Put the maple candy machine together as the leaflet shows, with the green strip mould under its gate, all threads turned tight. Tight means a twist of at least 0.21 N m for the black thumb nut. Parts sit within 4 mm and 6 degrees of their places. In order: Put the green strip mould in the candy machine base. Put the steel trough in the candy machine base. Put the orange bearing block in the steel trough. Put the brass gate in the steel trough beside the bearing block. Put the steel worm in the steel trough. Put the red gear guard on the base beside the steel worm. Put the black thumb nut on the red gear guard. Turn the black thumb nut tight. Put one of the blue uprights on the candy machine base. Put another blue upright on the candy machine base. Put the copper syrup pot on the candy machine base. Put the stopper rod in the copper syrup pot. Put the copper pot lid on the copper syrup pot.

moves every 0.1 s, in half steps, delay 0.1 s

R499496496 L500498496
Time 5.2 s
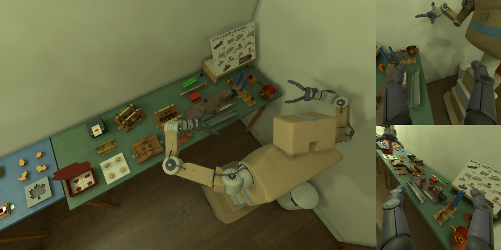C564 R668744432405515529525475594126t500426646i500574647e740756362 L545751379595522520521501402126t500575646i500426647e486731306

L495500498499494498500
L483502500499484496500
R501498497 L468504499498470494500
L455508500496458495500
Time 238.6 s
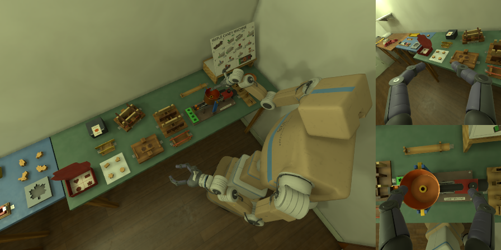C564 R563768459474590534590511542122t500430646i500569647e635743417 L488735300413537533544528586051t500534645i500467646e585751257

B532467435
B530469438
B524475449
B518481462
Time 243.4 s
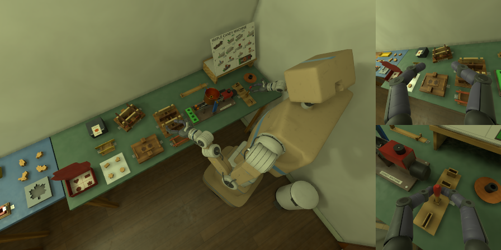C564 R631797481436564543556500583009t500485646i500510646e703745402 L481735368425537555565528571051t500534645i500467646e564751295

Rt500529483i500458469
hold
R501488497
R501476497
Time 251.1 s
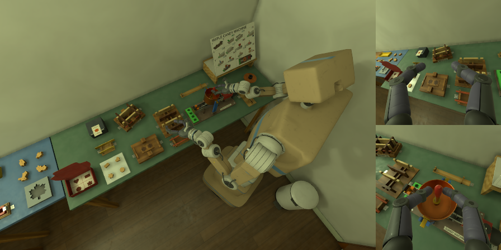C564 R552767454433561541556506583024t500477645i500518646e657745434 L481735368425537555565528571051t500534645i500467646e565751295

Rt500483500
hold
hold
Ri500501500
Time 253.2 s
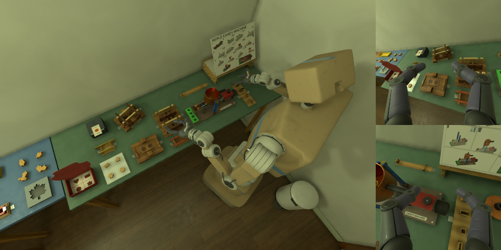C564 R599774484445564554573505568071t500456646i500544646e689749422 L481735368425537555565528571051t500534645i500467646e565751295

R589560573503514497500e543482507
R589558573503516497500e536484510
R592560574504516499500e528486511
R589558571502516499500e518490513
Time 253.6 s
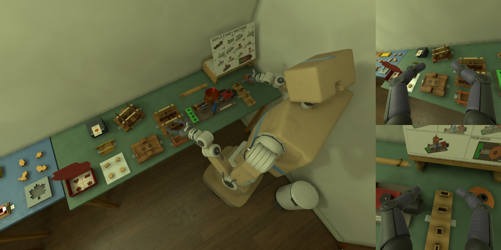C564 R618787500453564560580503560071t500456646i500544646e698745423 L481735368425537555565528571051t500534645i500467646e565751295

R589558573501516497500e510490515
R589558573503516497500e501492521
R585556568504516499500e496494523
R581552563502514499500
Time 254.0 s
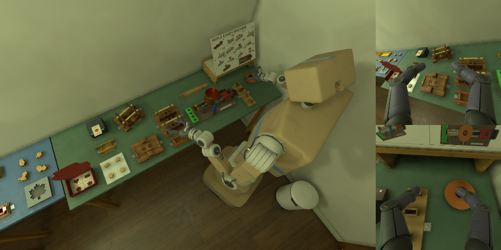C564 R637800515460564566586501551071t500456646i500544646e701743426 L481735368425537555565528571051t500534645i500467646e565751295

R569544553501512497500
R551532539501510497500
R529518521
R512506508
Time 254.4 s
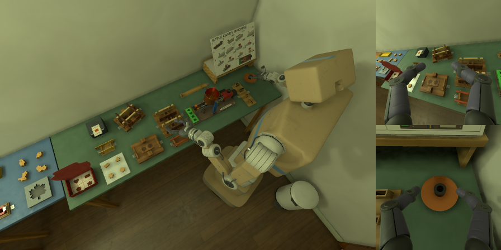C564 R650810526466564569590500545071t500456646i500544646e699742431 L482735368425537555565528571051t500534645i500467646e565751295

hold
hold
hold
R500496496
R497504499t500505500i500495500
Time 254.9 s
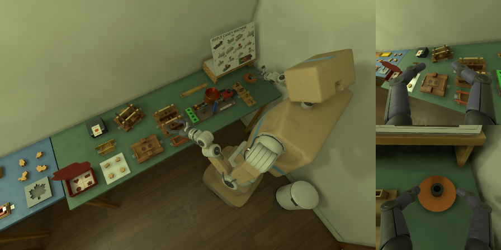C564 R650810527466564569590500544071t500456646i500544646e698742432 L481735368425537555565528571051t500534645i500467646e565751295

R496520506
R492534512t500505500i500495500
R491544516t500505500i500495500
R489542515t500505500i500495500
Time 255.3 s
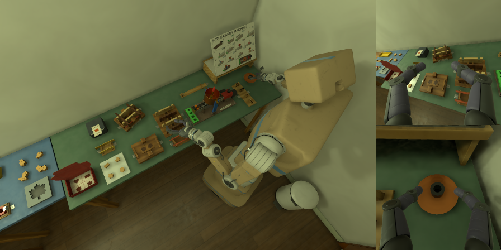C564 R649816529466564569590500544062t500461646i500539646e694743434 L481735368425537555565528571051t500534645i500467646e565751295

R492532512t500505500i500495500
R496520506t500505500i500495500
Rt500505500i500495500
Rt500504500i500495500
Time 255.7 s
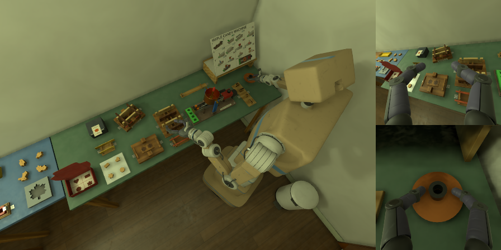C564 R648822532466564569590500544050t500467646i500534646e685742440 L481735368425537555565528571051t500534645i500467646e565751295

Rt500504500i500495500
Rt500504500i500495500
Rt500504500i500495500
Rt500504500i500495500
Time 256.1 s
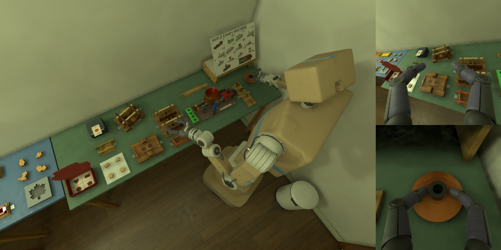C564 R648822532466564569590500544039t500472646i500528647e684742440 L482735368425537555565528571051t500534645i500467646e565751295

Rt500504500i500495500
Rt500499500i500495500
Rt500504499i500494499
Rt500517494i500476491
Rt500529487i500462480
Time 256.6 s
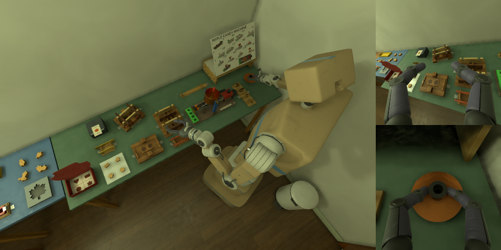C564 R648822532466564569590500544032t500474646i500523647e684742440 L481735368425537555565528571051t500534645i500467646e565751295

Rt500533484i500457474
R499496498i500456474
R499492498t500530486i500458476
R499486496t500524490i500465483
R500478496t500517494i500473489
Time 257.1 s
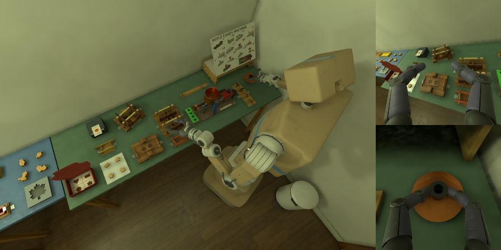C564 R648822532466564569590500544029t500477645i500522646e684742440 L481735368425537555565528571051t500534645i500467646e565751295

R501472497t500514496i500478492
R501468497
R499466498500500500500t500518494i500474489
R501474497t500522491i500469486
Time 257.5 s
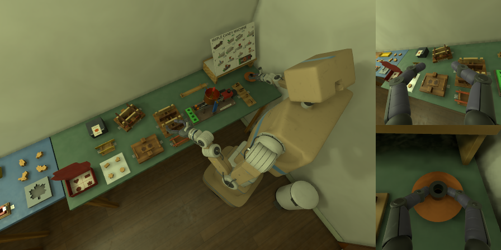C564 R648818532466564569590500544030t500476645i500522646e688743438 L482735368425537555565528571051t500534645i500467646e565751295

Rt500525490i500465483
R501494497t500528488i500461480
Rt500530486i500458476
Rt500531485i500456474
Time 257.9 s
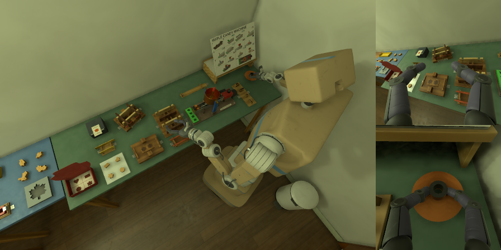C564 R648815532466564569590500544029t500477645i500522646e690742437 L481735368425537555565528571051t500534645i500467646e565751295

hold
hold
R498494494
hold
hold
